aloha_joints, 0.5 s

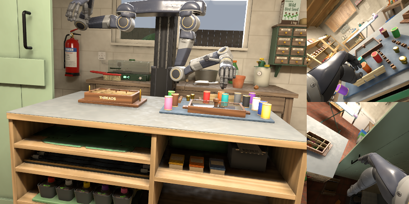R joints 79 94 -47 113 89 -97 34, 405 -311 1280, 0 0 -100, 100 0 0, 96, tips 15 -12 123, 21 106 124, 4 106 125, -13 107 122, -28 104 102. L joints 90 -5 -13 116 51 -81 -59, 319 455 986, 37 8 -93, -91 -19 -37, 11, tips 15 -34 124, 24 -60 125, 6 -60 125, -10 -40 66, -22 -40 59. Torso joints 687. Base. Camera 1567 587 1115, -92 -36 -18, -37 93 5
[1.570, -0.084, -0.231, 2.017, 0.887, -1.417, -1.029, 0.12, 0.015, -0.034, 0.124, 0.024, -0.060, 0.125, 0.006, -0.060, 0.125, -0.010, -0.040, 0.066, -0.022, -0.040, 0.059, 1.374, 1.637, -0.824, 1.967, 1.556, -1.700, 0.590, 1.00, 0.015, -0.012, 0.123, 0.021, 0.106, 0.124, 0.004, 0.106, 0.125, -0.013, 0.107, 0.122, -0.028, 0.104, 0.102, 0.687, 0.000, 0.000, 0.000]

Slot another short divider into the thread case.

[1.562, -0.153, -0.211, 1.914, 0.903, -1.316, -1.173, 0.11, 0.015, -0.034, 0.124, 0.024, -0.060, 0.125, 0.006, -0.060, 0.125, -0.010, -0.040, 0.067, -0.021, -0.040, 0.059, 1.374, 1.638, -0.824, 1.967, 1.556, -1.700, 0.591, 1.00, 0.015, -0.012, 0.123, 0.021, 0.106, 0.124, 0.004, 0.106, 0.125, -0.013, 0.107, 0.122, -0.028, 0.104, 0.102, 0.687, 0.000, 0.000, 0.000]
